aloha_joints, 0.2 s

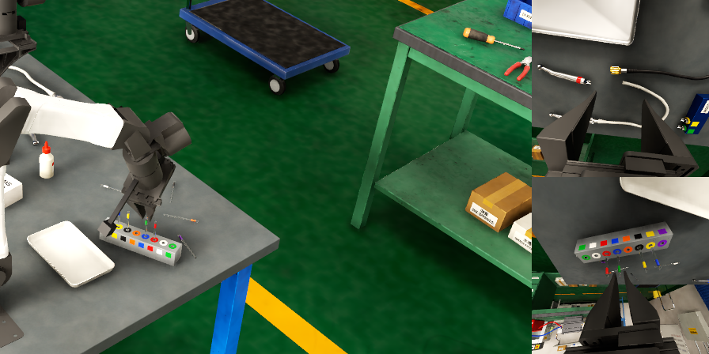R joints -10 1 112 43 73 -34, 400 -330 91, 44 23 -87, -47 88 0, 13. L joints 0 27 75 81 88 0, 397 295 109, -4 -3 -100, 0 100 -3, 75. Camera -412 -1332 1148, 61 54 -58, 73 -67 14
[0.003, 0.467, 1.304, 1.412, 1.544, -0.002, 1.00, -0.167, 0.016, 1.958, 0.743, 1.270, -0.588, 0.17]

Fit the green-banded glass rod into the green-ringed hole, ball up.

[0.003, 0.467, 1.304, 1.412, 1.544, -0.002, 1.00, -0.167, 0.027, 2.010, 0.672, 1.270, -0.588, 0.17]
